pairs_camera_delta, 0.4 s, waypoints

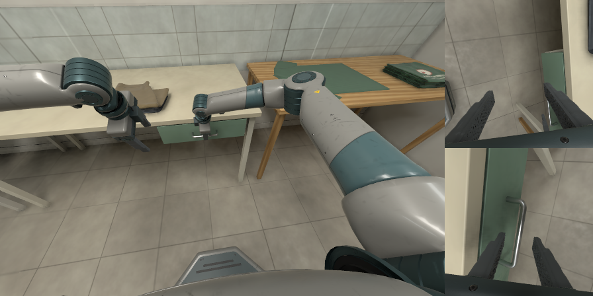R -95 -80 813, -7 32 95, 14 94 -30, 50. L -279 -42 540, -5 34 94, -13 -94 33, 90. Base. Head -8 48. Camera 1306, 0 -67 -75

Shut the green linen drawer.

R: position x=+20 y=-6 z=-64 rotation rx=+0.6 ry=+0.6 rz=+0.6 grip=+22 | L: position x=+0 y=+0 z=+0 | base forward=+0 left=+0 turn_left=+0.0
